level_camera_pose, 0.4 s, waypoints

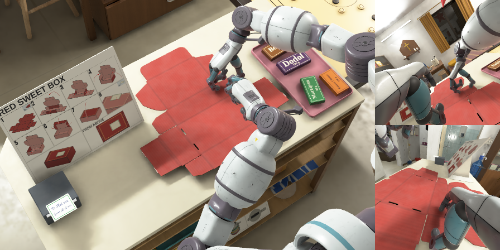R 156 1618 1123, 16 93 -33, -90 0 -43, 34, tips 23 21 138, 23 96 141, 9 55 93. L 168 1442 942, -22 91 35, 50 42 -76, 34, tips 23 -21 139, 23 -96 141, 8 -55 93. Base. Camera 1627, 1 86 51, 100 -1 0
R539905531516593467410500457034t500500500i500500500m500500500 L542861485478591535550542424034t500500500i500500500m500500500 B500500500

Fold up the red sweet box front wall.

R539908530517593466410500456033t495501501i499501502 L543865484479592532551538423035
